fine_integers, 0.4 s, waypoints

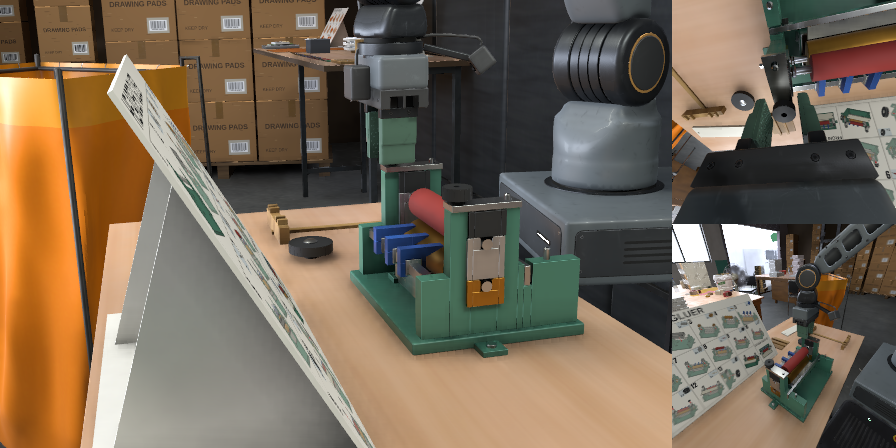R 381 196 152, 0 -1 -100, -19 98 -1, 34. Base. Camera 490 1069 297, -5 -97 -25, -100 6 -3
38093,19585,15173,3002,-31258,119,3366,0,0,0

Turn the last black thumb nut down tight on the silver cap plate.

38070,19590,15240,5700,-30881,144,1967,-4,4,-1
